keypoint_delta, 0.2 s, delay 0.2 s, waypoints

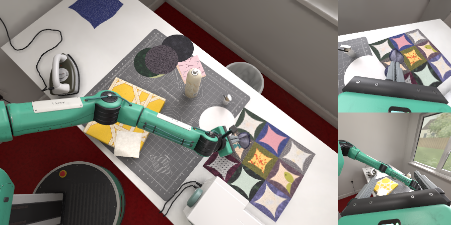R -21 590 -165, -20 7 98, 94 -27 21, 110. L 263 987 205, 70 68 22, 30 1 -96, 3. Camera 1863, -1 95 31, 100 1 0

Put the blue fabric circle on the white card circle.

R500500500 L487523534501500497498500505
